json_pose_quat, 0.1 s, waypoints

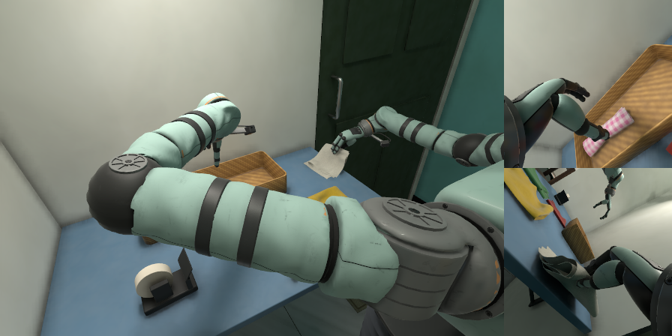R 651 -175 841, 33 44 -84, 4 88 48, 0, tips 13 31 106, 19 43 106, 7 42 106. L 612 302 1002, 17 9 -98, -99 0 -17, 68, tips 13 1 105, 18 -80 105, 3 -80 105. Base. Camera -20 436 1370, 77 -31 -56, -42 -91 -8
{"right": {"position": [0.651, -0.175, 0.841], "rotation": [0.157, 0.063, 0.956, 0.241], "gripper": 0.000, "thumb": [0.013, 0.031, 0.106], "index": [0.019, 0.043, 0.106], "middle": [0.007, 0.042, 0.106]}, "left": {"position": [0.612, 0.302, 1.002], "rotation": [0.092, -0.708, 0.699, -0.029], "gripper": 0.068, "thumb": [0.013, 0.001, 0.105], "index": [0.018, -0.080, 0.105], "middle": [0.003, -0.080, 0.105]}, "base": [0.000, 0.000, 0.000]}

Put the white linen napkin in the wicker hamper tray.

{"right": {"position": [0.652, -0.170, 0.857], "rotation": [0.160, 0.060, 0.960, 0.223], "thumb": [0.015, 0.058, 0.095], "index": [0.016, 0.026, 0.098], "middle": [0.004, 0.033, 0.101]}, "left": {"gripper": 0.069, "thumb": [0.013, 0.001, 0.104], "middle": [0.003, -0.080, 0.106]}, "base": [0.001, 0.000, 0.000]}
